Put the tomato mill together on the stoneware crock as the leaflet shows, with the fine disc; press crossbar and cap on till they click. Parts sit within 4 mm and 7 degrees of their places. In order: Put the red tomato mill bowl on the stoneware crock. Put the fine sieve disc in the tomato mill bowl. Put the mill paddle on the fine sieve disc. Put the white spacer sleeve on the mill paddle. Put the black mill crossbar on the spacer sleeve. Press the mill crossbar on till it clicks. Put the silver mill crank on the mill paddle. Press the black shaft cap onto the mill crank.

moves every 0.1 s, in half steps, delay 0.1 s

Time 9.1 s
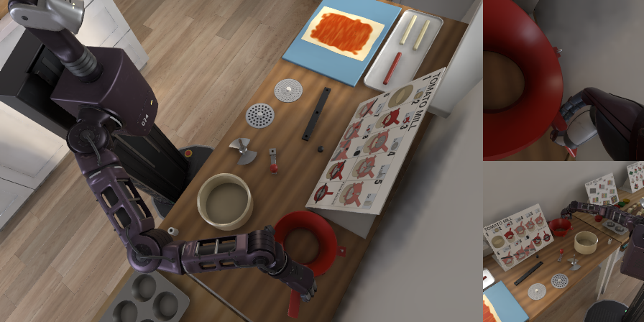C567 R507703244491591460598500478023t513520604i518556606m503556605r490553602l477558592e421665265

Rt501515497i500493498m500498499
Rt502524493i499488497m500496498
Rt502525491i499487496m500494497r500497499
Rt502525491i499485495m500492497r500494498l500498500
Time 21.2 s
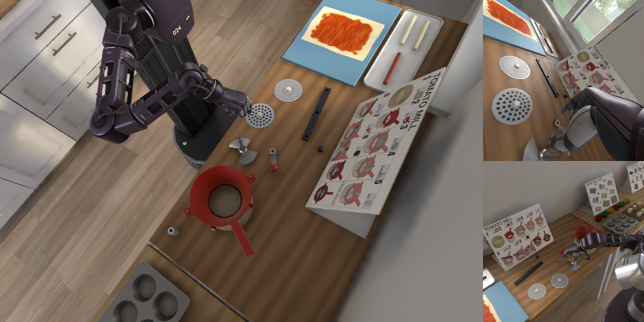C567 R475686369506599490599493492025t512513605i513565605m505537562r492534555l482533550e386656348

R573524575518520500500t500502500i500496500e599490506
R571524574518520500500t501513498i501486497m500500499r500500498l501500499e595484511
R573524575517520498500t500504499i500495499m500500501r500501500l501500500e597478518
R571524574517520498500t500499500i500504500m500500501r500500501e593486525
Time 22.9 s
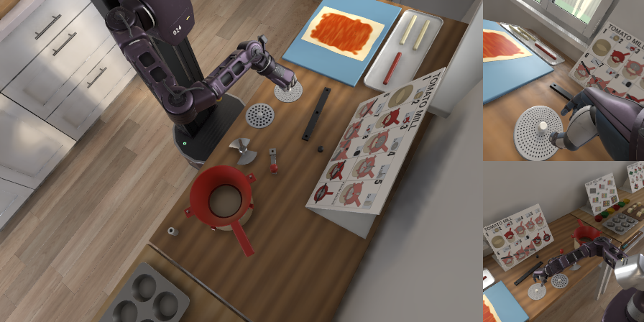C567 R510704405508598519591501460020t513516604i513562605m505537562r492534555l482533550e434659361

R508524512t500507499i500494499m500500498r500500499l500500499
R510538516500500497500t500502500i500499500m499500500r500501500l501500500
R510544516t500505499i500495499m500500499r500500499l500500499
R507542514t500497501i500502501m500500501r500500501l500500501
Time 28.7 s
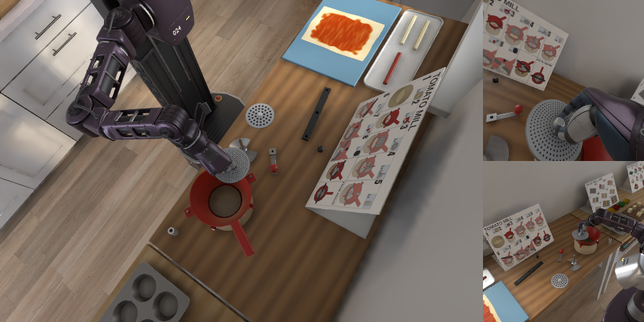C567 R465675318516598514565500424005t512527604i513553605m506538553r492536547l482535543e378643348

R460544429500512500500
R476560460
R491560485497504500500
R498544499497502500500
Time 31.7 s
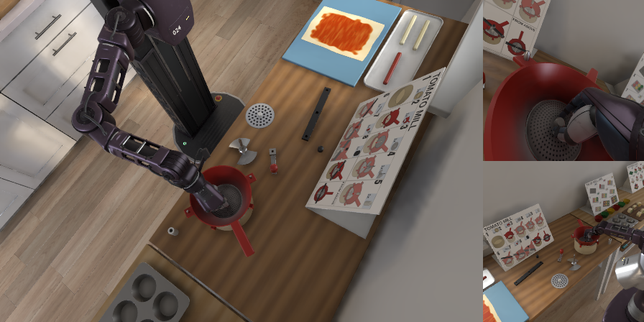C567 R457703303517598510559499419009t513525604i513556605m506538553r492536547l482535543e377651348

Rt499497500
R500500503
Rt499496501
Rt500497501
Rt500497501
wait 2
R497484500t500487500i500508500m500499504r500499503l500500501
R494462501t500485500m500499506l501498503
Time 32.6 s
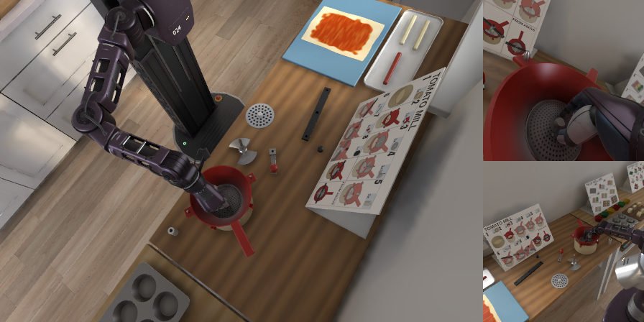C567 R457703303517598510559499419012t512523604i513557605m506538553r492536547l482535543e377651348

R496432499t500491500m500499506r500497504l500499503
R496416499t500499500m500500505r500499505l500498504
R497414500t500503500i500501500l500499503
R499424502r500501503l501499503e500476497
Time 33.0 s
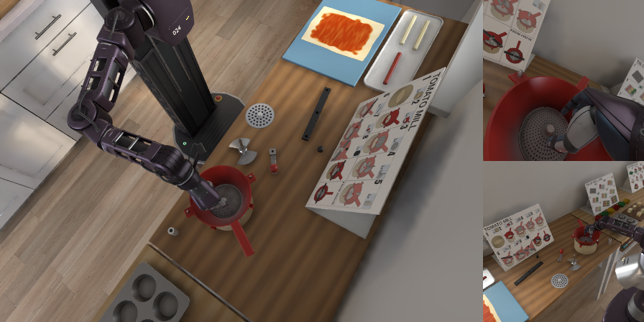C567 R456691302517598510559498419028t512510604i513565605m506537560r492533552l482534547e375648348

R500442503m500500501e504480498
R500462503e501488498
R500480503
hold
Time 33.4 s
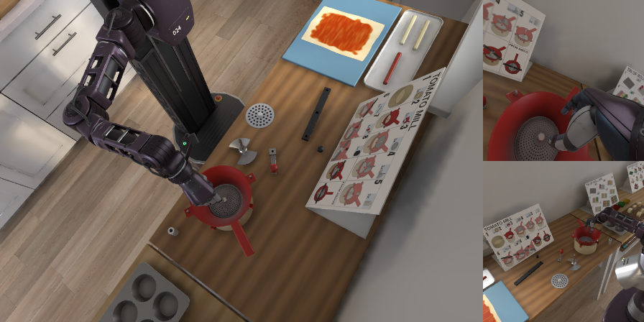C567 R456679302517598510559498419025t512513604i513565605m506537562r492534555l482533550e375644348

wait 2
Rt500499500i500502500m500500501
Rt500494501i501508501m499500510
Rt500486501i504515501m498510528
Rt500481499i505517500m499535539
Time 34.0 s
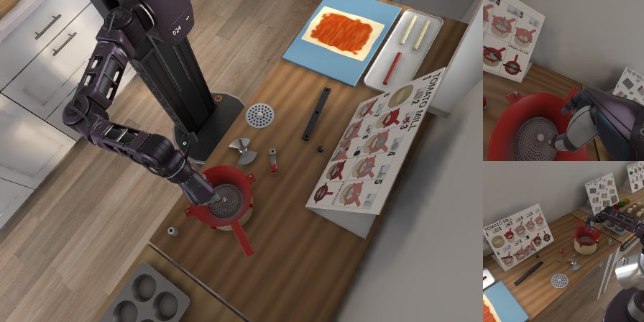C567 R456678302517598510559499419032t512509605i513571606m505536569r492534555l482533550e375644348

Rt500483498i506515498m500547530
Rm502540513
Rm502523502
hold
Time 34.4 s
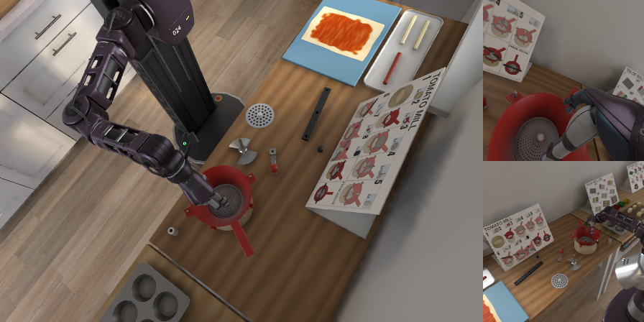C567 R456678302517598510559499419080t512491604i520588605m505580606r492534555l482533550e375644348

hold
R505500519497496500500t500516501i500488501m500489500
R509502539494490501500
R515504564492482501500t500513501i500488500m500489500
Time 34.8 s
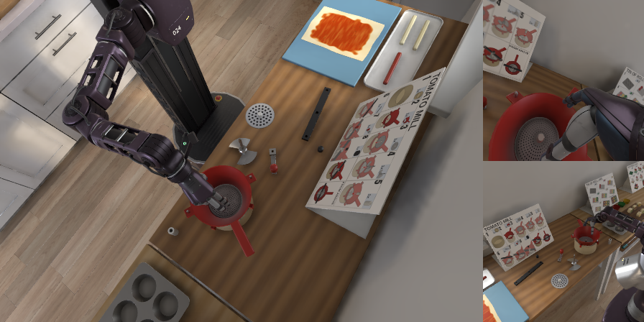C567 R456678303517598510560498420080t512493604i520585605m506587606r492534555l482533550e375644348

R518506582489474501500t500511500i500490500m500489500
R519508596487470503500t500512500i500489500m500488500
R521508603487468503500i500489500m500488500
R524508606487470503500t500503500i500495500m500495500
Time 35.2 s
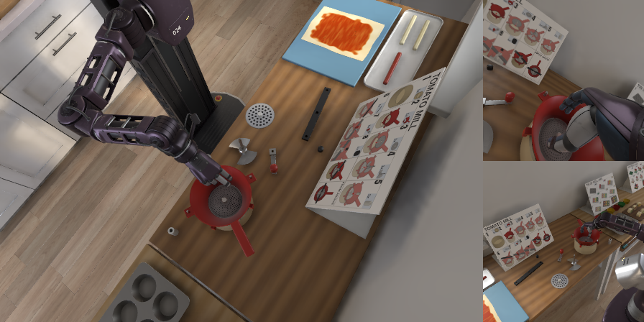C567 R459680318514599505572493431045t512511605i520569606m506570606r492534555l482533550e371645349

R523510604486470501500t500499500m500497500
R522510596487470503500t501504499i500497499m500497499
R517514584490474502500t500502500i500498500
R515520567492480501500t500504499i500497499m500497499
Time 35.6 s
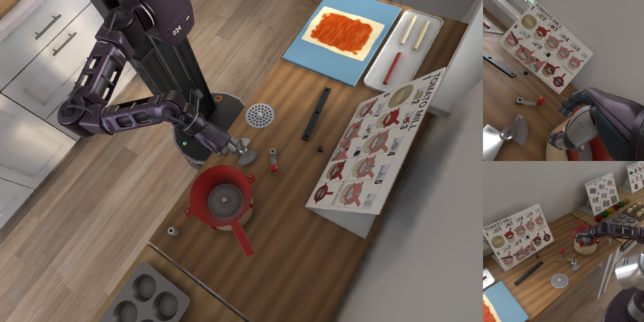C567 R464682339513599497585488449035t513515605i520563605m506564605r492534555l482533550e371646349

R511526550494486501500t499500500i499500500m499500500e505500497
R507528529497492500500t500499500i500501500m500500501
R504524511i500501500
R500516503500498500500t500499500
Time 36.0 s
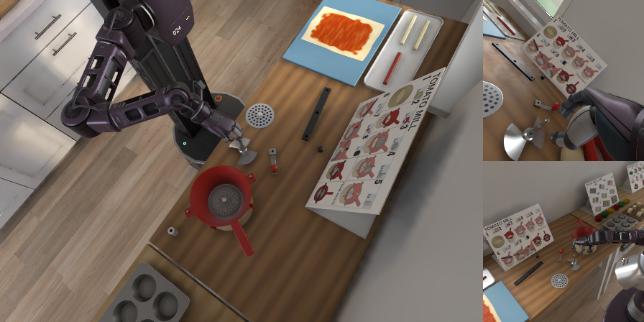C567 R466687349513599494590486459031t512518604i519561605m505562605r492534555l482533550e373646349

hold
hold
hold
hold
R506512502t500502500m500498499
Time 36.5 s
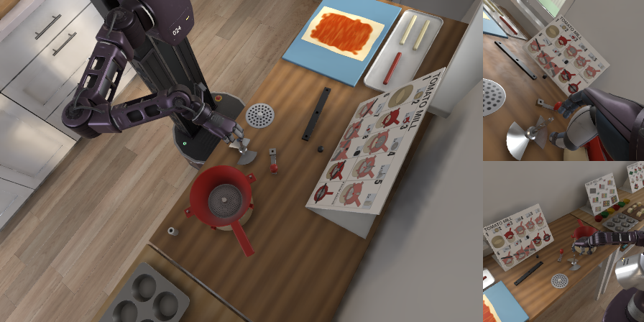C567 R466689349513599494591486460032t512517604i520562605m505562606r492534555l482533550e373647349

R513526503t501507499i500498500m500496499r500500499l500500499
R517542504t500501500i500500501m500499499r499500500l500500501
R516548503t500505499i500498500m500497499l500501500
R510544503t499500500i500499500m500499500r500500501l500500501
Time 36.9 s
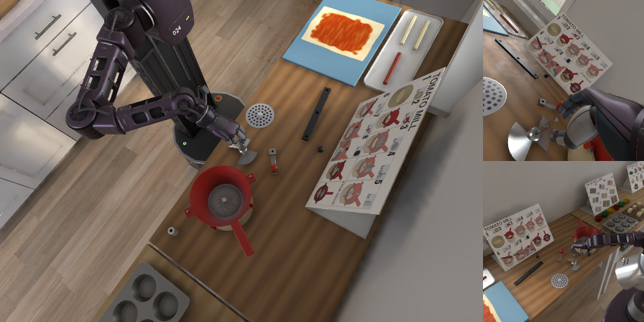C567 R468694350513599494591486460026t513521604i520561605m505559605r492534555l482533549e375649349

R504536501t500505499i500497499m500497500r500500499l500500499
R502526501t500500501i500499500m500501501r500499500l500499500
R500518503t501504500i500497500m500499500r500500499l500500499
R500510503t500502501i500497501m500496501r500500501l500500501
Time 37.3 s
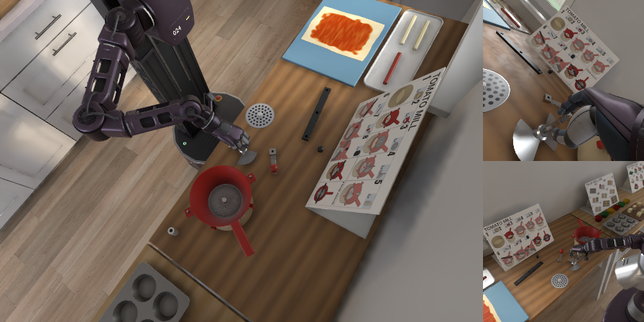C567 R469702349513599494591486460022t513523604i520559605m505557605r492534555l482533549e377652348

Rt500503500i500496500
Rt500503500i500495500m500495500
R500500503t500504500i500494500m500494500
Ri500495500m500494500
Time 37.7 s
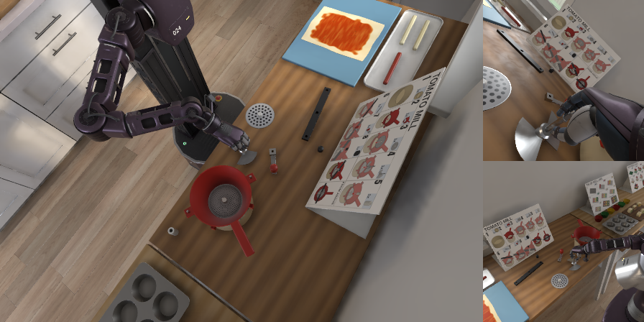C567 R469703349513599494591486460015t513526604i520554605m505553606r492534556l482533550e377652348

Rt500503500i500495500m500495500
Rt500504500i500494500m500494500
Ri500494500m500494500
Rt499500500i500498499m500499499
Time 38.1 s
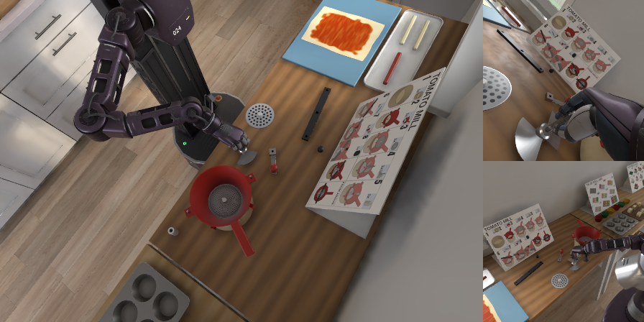C567 R469703350513599494591486460005t513530604i520548606m506547606r492534556l482533550e377652348

Rt500505498i499497498m500498498r500500499l500500499
Rt501510496i499496498m499497497r500500497l501500498
Rt501513495i499495498m499495497
Rt501511496i499494498l501500498
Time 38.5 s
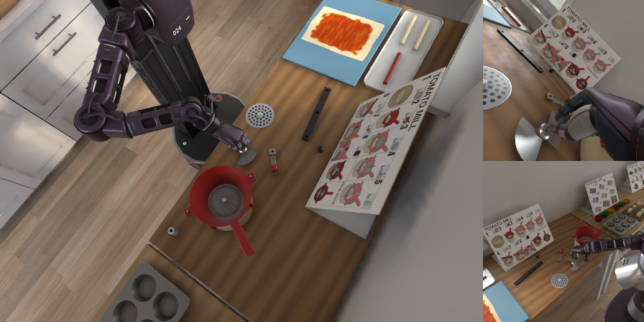C567 R469703350513599494591486460002t513531604i520547605m505544605r492534554l482533549e377652348

R500488503i498493498r500500498l501500498
R500472503i498492497m500499500r500500498
R500448503r500500498l500500498
R500424503
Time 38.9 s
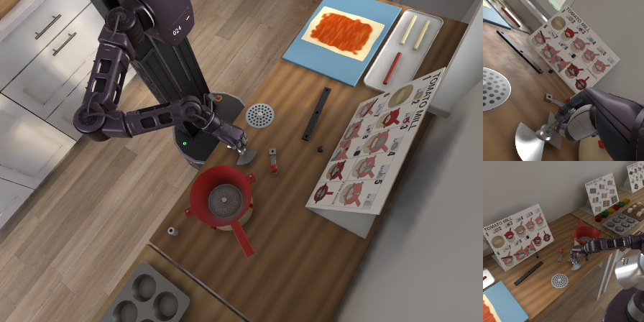C567 R469701350513599494591486460000t513533603i520548606m505542603r492534552l483533547e377651348

R500406500502502501500t502509497i498492497r500500498l500500498
R498396496
R496396483500504500500i497491497r500500498l500501498
R491400467500508500500
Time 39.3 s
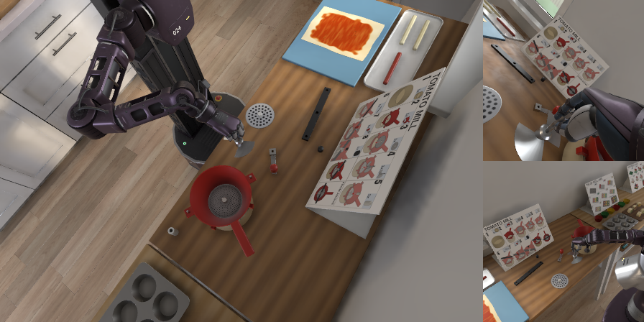C567 R469681349512599495590486459000t512533603i521547606m505542604r492533549l482533545e376645348

R487412450499512502500e493470502
R482422436499514502500i498490496r500501499l500501499
R478436423500516500500
R475448414498520499500
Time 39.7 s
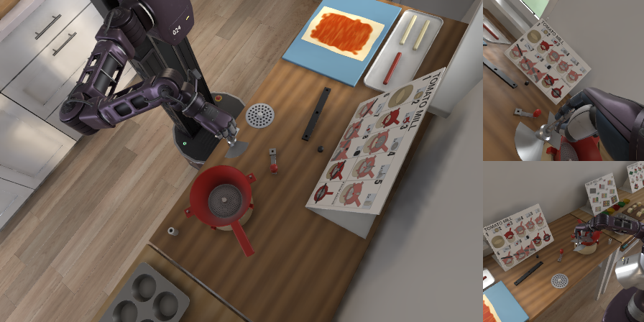C567 R467665339512599494587487453000t512533603i520548606m505542604r492534548l482534543e376640348

R474464409497522500500
R474480406497522500500t503509497m501501501r500501499l500501500
R474502406499520502500
R474526409499520502500
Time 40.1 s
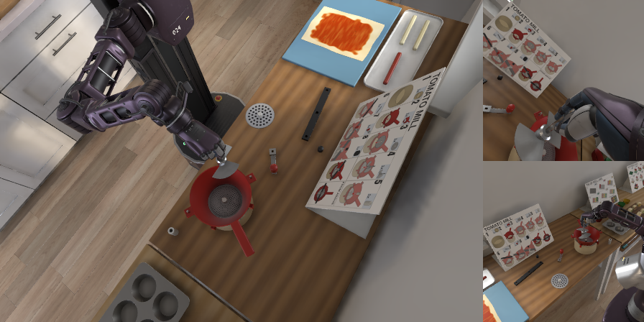C567 R461657320511599492579486441000t512533603i520547606m505542604r492535547l482535543e375639348

R480554429498516499500
R487578456497512500500
R494586479497506500500
R498578496
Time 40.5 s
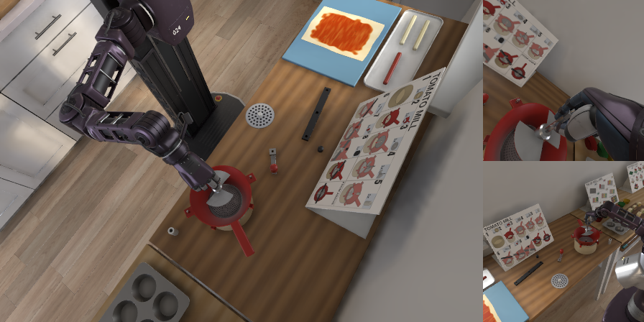C567 R457667304509599491572487432000t513533604i520547606m505542604r492535547l482535543e375642348

R500560503
R499542504
R499524504
hold
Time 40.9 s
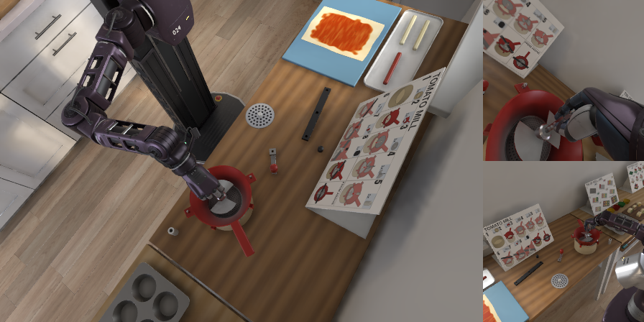C567 R457681303509599490571486431000t513533604i520547606m505542604r492535547l482535543e373645349

R500500503
hold
hold
hold
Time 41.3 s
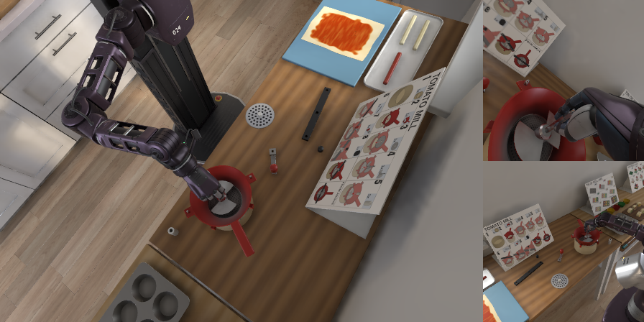C567 R457682303509599490571486431000t513533604i520547606m505542604r492535547l482535543e373646349

R500500503500500497500i497490496m500502501r499501500
R499502502498500493500
R497506500
R496510502498500496500
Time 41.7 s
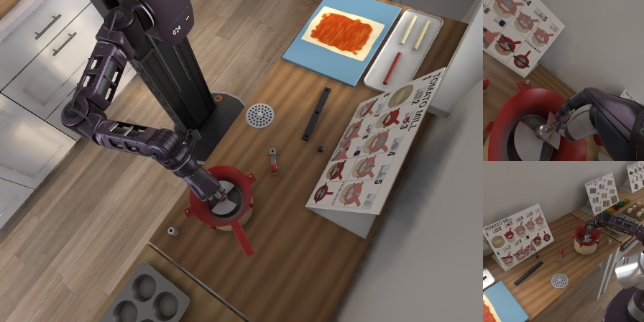C567 R457683303511599489571484432000t513532604i520548606m505542604r491536547l482535543e372646349

R499510502
R500510503498500496500
R500510503
R499510502
